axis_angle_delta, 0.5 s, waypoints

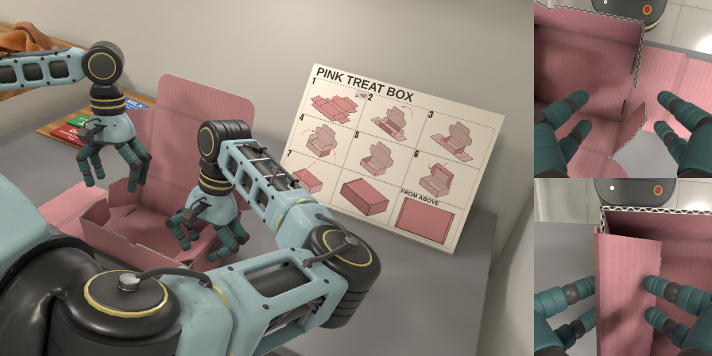R 462 -78 41, -15 4 -99, -4 100 4, 36, tips 19 -27 112, 19 25 113, -19 29 113, -19 -28 113. L 487 136 100, -12 -15 -98, -20 97 -12, 70, tips 18 43 130, 19 -43 129, -19 -43 130, -19 43 129. Base. Camera -106 -411 633, 78 32 -54, 44 -89 11

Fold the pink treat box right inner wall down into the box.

right position: 0.0 0.0 -0.1; rotation: -0.90 0.31 -0.29 0.6; gripper: 3.2; thumb: 0.0 0.4 -0.1; index: 0.0 0.0 0.0; middle: 0.0 -0.6 -0.2; ring: 0.0 0.6 -0.3
left position: 0.0 0.5 0.0; rotation: 0.53 -0.50 -0.68 15.6; index: 0.0 0.0 0.0; middle: 0.0 0.0 0.0; ring: 0.0 0.0 0.1
base: 0.0 0.0 0.0
